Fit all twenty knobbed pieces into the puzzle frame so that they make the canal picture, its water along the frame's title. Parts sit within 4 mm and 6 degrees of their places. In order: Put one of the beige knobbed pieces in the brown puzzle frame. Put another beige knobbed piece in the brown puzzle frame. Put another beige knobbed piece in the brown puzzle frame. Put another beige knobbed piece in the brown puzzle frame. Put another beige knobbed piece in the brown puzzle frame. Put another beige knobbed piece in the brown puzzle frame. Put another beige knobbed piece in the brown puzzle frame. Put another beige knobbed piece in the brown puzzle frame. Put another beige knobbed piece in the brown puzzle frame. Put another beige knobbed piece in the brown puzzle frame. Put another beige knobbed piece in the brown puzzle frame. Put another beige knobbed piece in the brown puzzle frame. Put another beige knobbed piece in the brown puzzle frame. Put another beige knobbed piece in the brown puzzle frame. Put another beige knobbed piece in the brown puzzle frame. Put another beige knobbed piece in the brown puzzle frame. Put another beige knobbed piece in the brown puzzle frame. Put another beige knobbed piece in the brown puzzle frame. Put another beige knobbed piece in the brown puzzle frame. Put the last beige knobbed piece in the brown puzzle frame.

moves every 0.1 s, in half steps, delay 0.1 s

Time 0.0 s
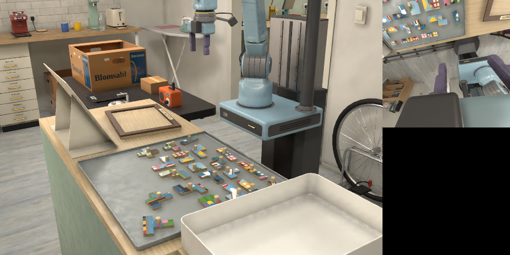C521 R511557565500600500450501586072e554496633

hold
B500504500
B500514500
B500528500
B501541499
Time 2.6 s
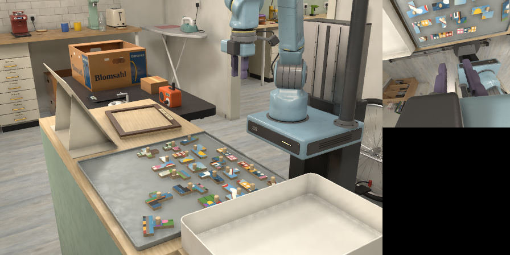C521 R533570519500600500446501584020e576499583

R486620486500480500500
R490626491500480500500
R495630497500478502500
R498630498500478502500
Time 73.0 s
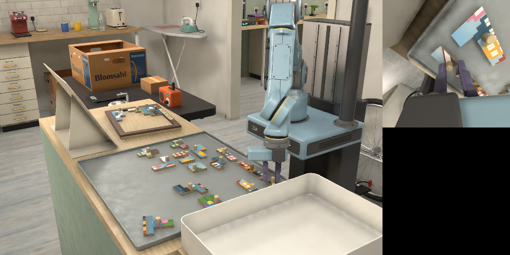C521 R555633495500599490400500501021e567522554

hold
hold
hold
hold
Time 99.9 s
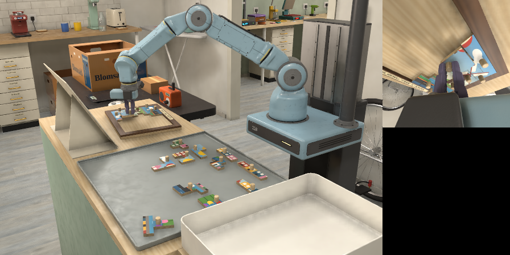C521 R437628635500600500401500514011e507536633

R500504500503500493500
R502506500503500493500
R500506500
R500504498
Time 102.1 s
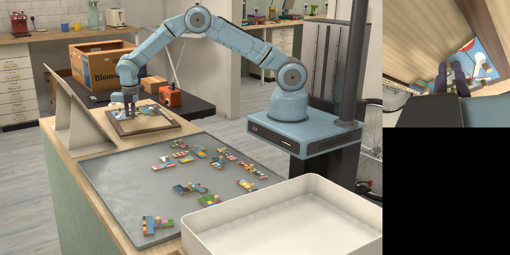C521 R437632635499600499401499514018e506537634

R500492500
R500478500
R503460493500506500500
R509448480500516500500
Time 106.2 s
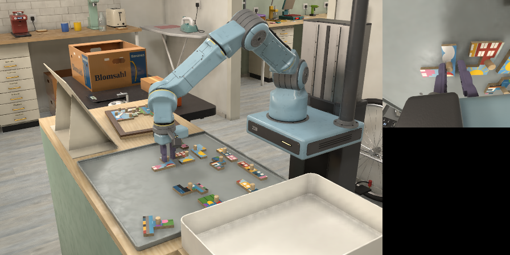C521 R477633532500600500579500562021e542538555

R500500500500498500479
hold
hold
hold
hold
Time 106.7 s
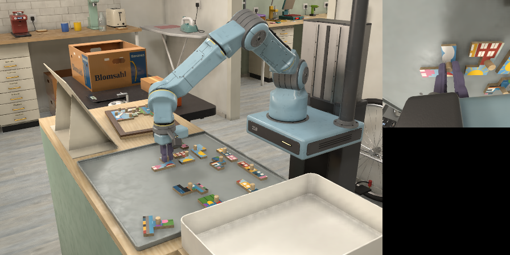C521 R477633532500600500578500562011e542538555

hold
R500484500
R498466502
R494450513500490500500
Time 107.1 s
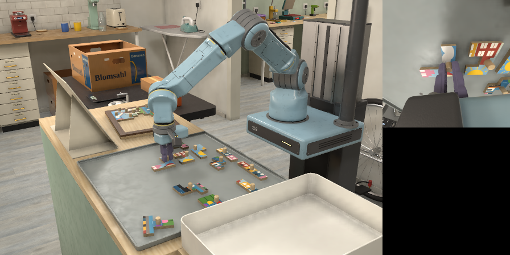C521 R477632532500600500578500562010e542537555

R486444527500476500500
R475452545500458500500
R467468560500444500500
R462484567500436498500
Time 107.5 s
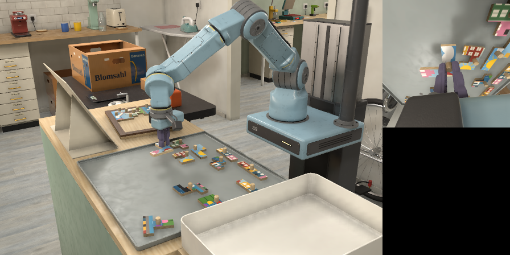C521 R474622538500600500566500575010e541530562

R463492569500432498500
R465498569500434500500
R463500571500432500500
R461500571500432500500
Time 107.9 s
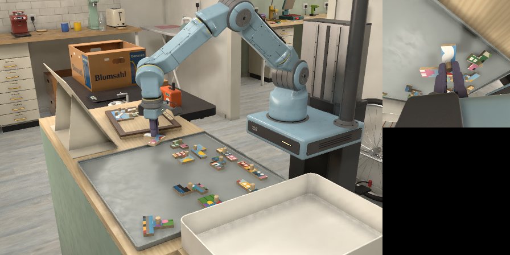C521 R466619552500600500522500597010e533526574

R463500569500432500500
R465500569500432500500
R465500569500434500500
R463500569500432500500
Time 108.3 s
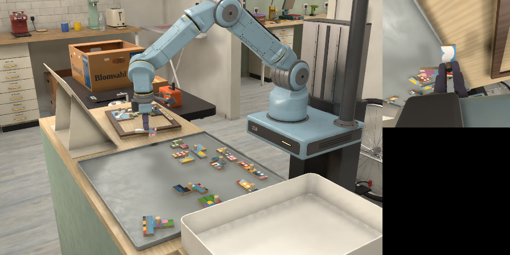C521 R458619568500600500471500596010e525525587

R463500569500432500500
R461500571500432500500
R463502571500432500500
R463500569500432500500
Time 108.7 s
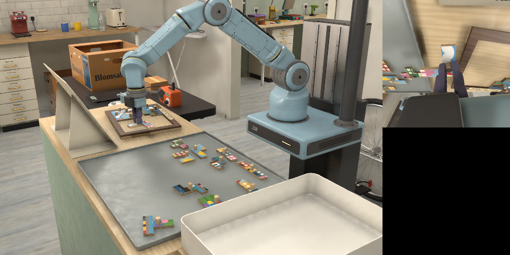C521 R450619583500600500428500569010e518526600

R463500569500432500500
R463500571500432500500
R465502569500432500500
R463500569500432500500
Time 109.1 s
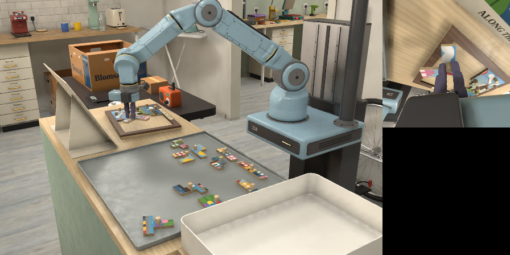C521 R442619598500600500403500525010e512530613

R463502569498432500500
R463508569498432500500
R466516564500436500500
R475524547500448500500
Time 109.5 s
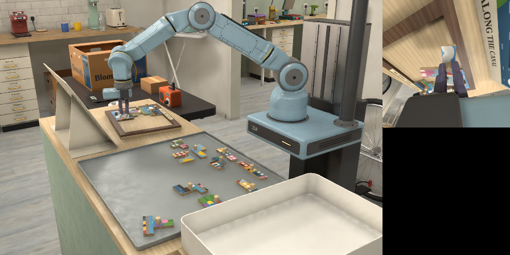C521 R434620613500600500403499474010e507535625

R484530527500462500500
R494526511500480500500
R499522504
R500516500500498500500
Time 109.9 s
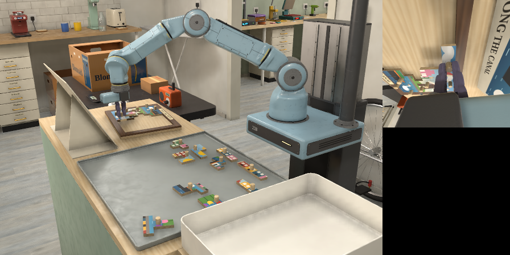C521 R430626620500600500415500448010e504541631

R500510500
R500504500
hold
hold
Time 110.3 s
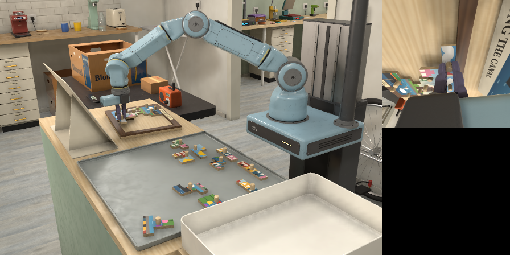C521 R430628620500600500415500447010e503542631

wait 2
R500502498
R500506498
R500508500
R500506500
R500506500
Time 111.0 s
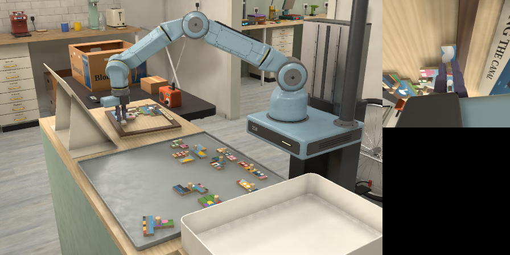C521 R430629620500600500415500447010e503543631

R500506500
R500506502
R496508503
R496508503
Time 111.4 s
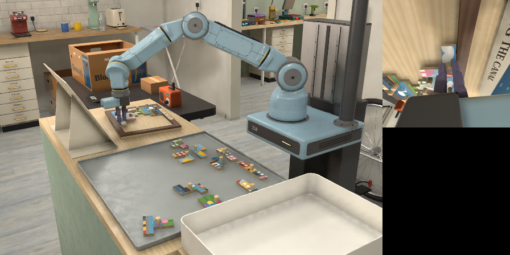C521 R430631621500600500415500447010e502544631

R498506500
R500504500
R500502500
hold
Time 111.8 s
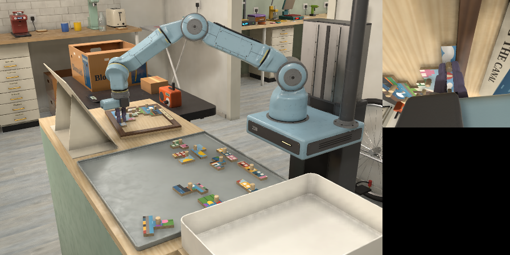C521 R430632621500600500415500447010e502545631

hold
R500500500500500500510
hold
hold
hold
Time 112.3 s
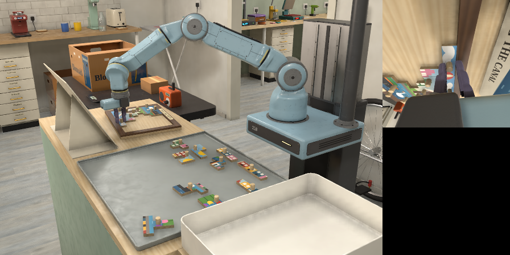C521 R430632621500600500415500447020e502545631

R500494500
R500478500
R506462497500504500500
R514448488500510500500
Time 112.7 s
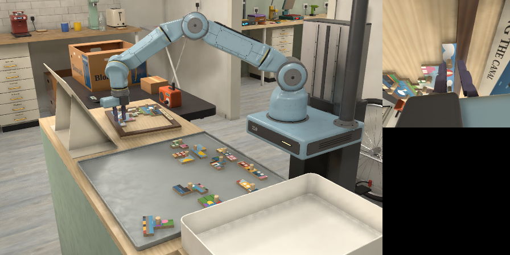C521 R430629621500600500415500447021e503544631

R533448468500520500500
R558466444500532500500
R577482427500540500500
R586492417502542500500e549438439
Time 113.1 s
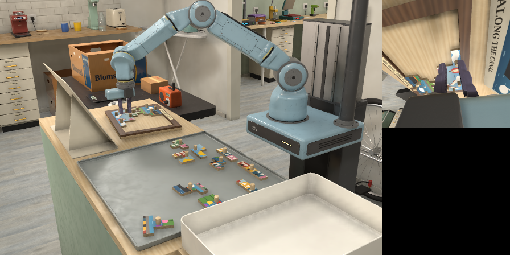C521 R442620609500600499405499468021e511529625

R588498417502544500500e548446435
R589500414500544500500e549452439
R588500417500544500500
R589500414500546500500
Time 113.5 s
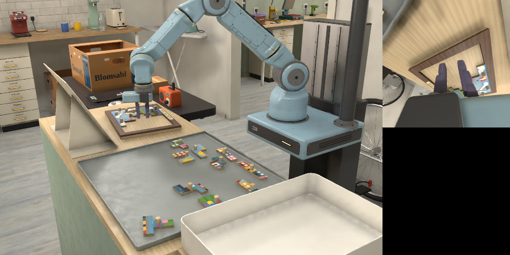C521 R458619594499600500400499496021e519521614

R591500412500546500500
R588498417500544498500
R589498414500544498500
R589500412500544500500
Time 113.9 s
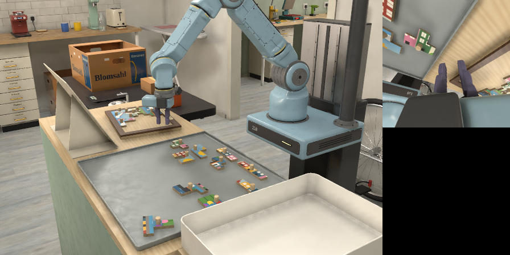C521 R480619572500600500406500533021e533512598

R586502417500544500500
R575508427500544500500
R565516439500546500500
R549524453500544500500
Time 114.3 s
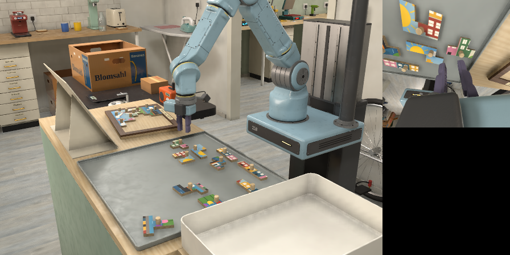C521 R495620558500600500420500559021e541510589

R531528469500538500500
R515530483500530500500
R507524495500520500500
R502516500500510500500
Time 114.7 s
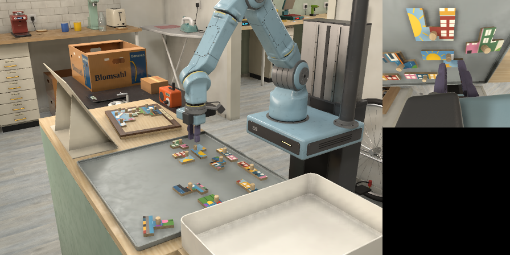C521 R501626552500600500438500578021e545512581

R500508500
hold
hold
hold
R500510498
